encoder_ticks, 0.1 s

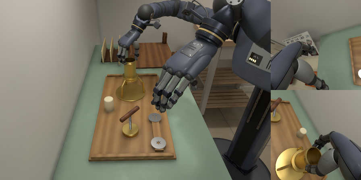R joints 125 87 -117 115 80 -63 26, 491 -400 206, 1 0 -100, 100 10 1, 50, tips 19 11 125, 24 76 126, 6 76 126, -10 43 56, -22 42 51. L joints 100 21 -70 86 64 -97 59, 609 56 341, 0 0 -100, -100 0 0, 96, tips 15 12 123, 21 -106 124, 4 -106 125, -13 -107 122, -28 -104 102. Torso joints 648. Base. Camera 881 333 622, -41 -71 -58, -86 51 -1
3473,3032,719,3360,2953,1336,2343,50,19,11,125,24,76,126,6,76,126,-10,43,56,-22,42,51,3184,2288,1250,3022,2776,948,2715,96,15,12,123,21,-106,124,4,-106,125,-13,-107,122,-28,-104,102,648,0,0,2048

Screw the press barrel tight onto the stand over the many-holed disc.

3466,3039,719,3357,2964,1345,2315,35,14,43,119,23,60,123,6,60,121,-10,42,56,-21,41,52,3183,2288,1251,3024,2775,948,2716,96,15,12,123,21,-106,124,4,-106,125,-13,-107,122,-28,-104,102,648,0,0,2048
